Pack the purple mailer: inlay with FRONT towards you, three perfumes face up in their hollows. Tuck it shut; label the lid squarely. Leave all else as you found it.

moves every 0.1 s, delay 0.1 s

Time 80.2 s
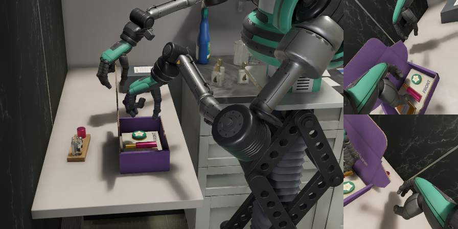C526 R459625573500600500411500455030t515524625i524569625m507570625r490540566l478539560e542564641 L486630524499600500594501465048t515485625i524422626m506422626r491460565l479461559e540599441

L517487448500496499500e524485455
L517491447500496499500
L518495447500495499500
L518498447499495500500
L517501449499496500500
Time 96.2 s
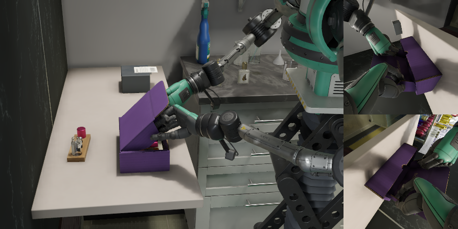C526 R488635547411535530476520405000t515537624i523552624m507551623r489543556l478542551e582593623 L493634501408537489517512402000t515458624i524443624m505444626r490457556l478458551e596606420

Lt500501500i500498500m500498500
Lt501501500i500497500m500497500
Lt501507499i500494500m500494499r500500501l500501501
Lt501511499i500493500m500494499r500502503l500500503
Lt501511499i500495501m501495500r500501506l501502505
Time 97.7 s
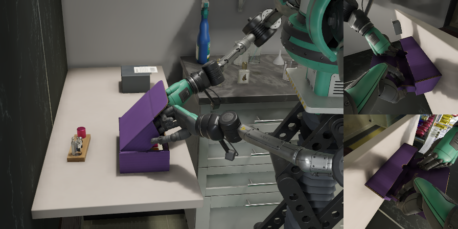C526 R488635547411535530476520405000t514537624i522552625m506551623r489543556l478542551e582593623 L493635501408536489517512402020t515471625i524436626m506435625r490460566l479461560e596606420

L524495494496501501500t500515500i500484500m500485500
L529494482497498498500t500517500i500483500m500483500e520483480
L527492471501494495500t500518500i500483500m500483500e523478477
L522490464505490492500t500518500i500483500m500483500e523476478
L512486467508485489500t500518499i500486500m500482500e514481483
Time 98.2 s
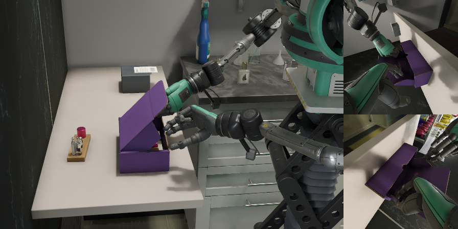C526 R488635547411535530476520405000t514537624i522552625m506551623r489543556l478542551e582593623 L506631492409539484521509403067t515494625i524412626m506412626r490460566l479461560e604599412

L501481477509482488500t500515498i500486499m500485500e499492491
L491476486510481486500i500491498e487504501
L486473492511480485500e480514510
L484472495511479485500
L484472496511479485500i500499500
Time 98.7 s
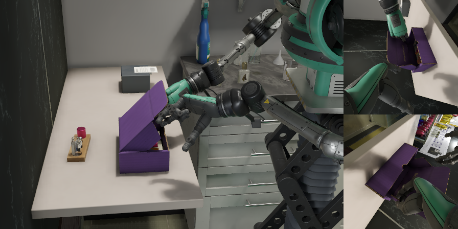C526 R488635547411535530476520405000t514537624i522552625m506551623r489543556l478542551e582593623 L505621482431564467554516418096t515512623i524395624m506394626r490460566l479461560e603597409

Rt499520492i499493497m500498500 L483474497512480484500
L482477500512480484500
L479482503511480484500
L477487507511480485500
L476492512511480485500
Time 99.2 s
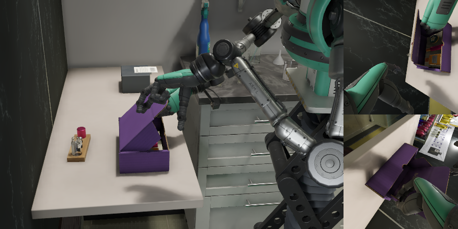C526 R488635547411535530476520405000t514537624i523552624m506551624r489543556l478542551e582593623 L497610482466587464584510447096t515512623i524394624m506394626r490460566l479461560e584609429

L474497516511480485500
L471503522511480485500e456492541
L468510528511480485500e454483528
L466516533511480485500e454475520
L464521536511480485500e456471518
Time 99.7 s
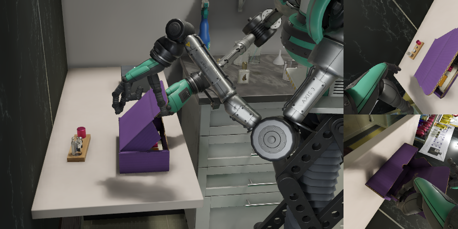C526 R488635547411535530476520405000t514537624i523552624m506551624r489543556l478542551e582593623 L483612495505597478598491482096t515512623i524394624m506394626r490460566l479461560e561608451

L463524538512480485500e459467518
L463526538512480486500e462464521
L471524535510483487500e469465521
L485522529506490489500e480474519
L496518521504495492500e490486516
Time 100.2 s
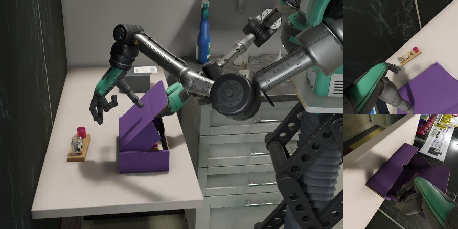C526 R488635547411535530476520405000t514537624i523552624m506551624r489543556l478542551e582593623 L468624516536593502593464510096t515512623i524394624m506394626r490460566l479461560e540590463

L500513514502498496500
L501507507501500498500
L500504503
L500502501
L500501500501500500500
